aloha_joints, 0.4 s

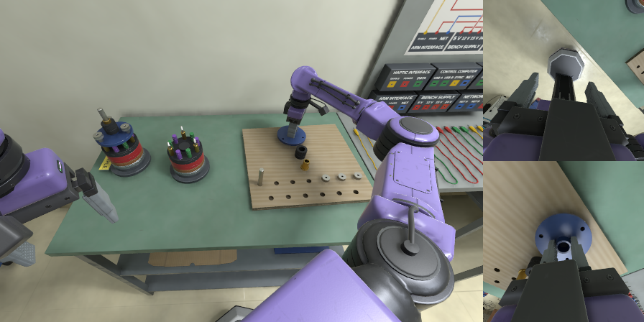R joints 84 72 93 68 -58 -105 -1, 520 -563 53, 0 0 -100, 51 -86 0, 29. L joints 147 36 71 114 103 108 -145, 350 83 306, 0 0 -100, 0 -100 0, 94. Torso joints 677. Base. Head -34 49. Camera 116 -46 591, 54 -37 -75, -57 -83 0
[2.572, 0.621, 1.233, 1.989, 1.804, 1.883, -2.526, 1.00, 1.462, 1.253, 1.629, 1.194, -1.005, -1.837, -0.013, 0.31, 0.677, 0.000, 0.000, 0.000, -0.600, 0.848]

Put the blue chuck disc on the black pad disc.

[2.575, 0.620, 1.234, 1.987, 1.805, 1.887, -2.529, 1.00, 1.586, 1.171, 1.618, 1.354, -0.915, -2.001, 0.291, 0.21, 0.676, 0.000, 0.000, 0.000, -0.600, 0.848]
